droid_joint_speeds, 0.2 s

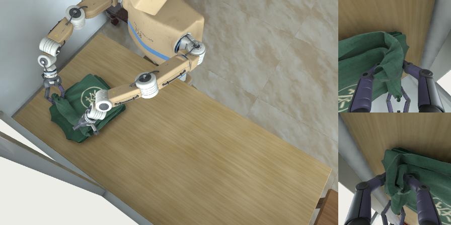R joints 100 3 -108 30 -49 25 -55, 665 -115 868, 41 40 -82, -89 0 -45, 19, tips 0 -19 146, 0 16 146. L joints 101 2 -109 34 -48 22 -51, 659 93 868, 42 -39 -82, 89 0 45, 18, tips 0 18 146, 0 -16 146. Torso joints 385. Base. Camera 650 731 2117, -28 -28 -92, -72 69 1

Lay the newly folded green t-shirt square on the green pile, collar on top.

[0.00, -0.10, -0.11, -0.15, 0.05, 0.08, 0.00, 0.72, 0.000, -0.013, -0.002, 0.000, 0.014, 0.000, -0.02, -0.06, -0.07, -0.16, 0.07, 0.10, -0.03, 0.73, 0.000, 0.016, -0.003, 0.000, -0.011, 0.001, 0.000, 0.000, 0.000, 0.00]
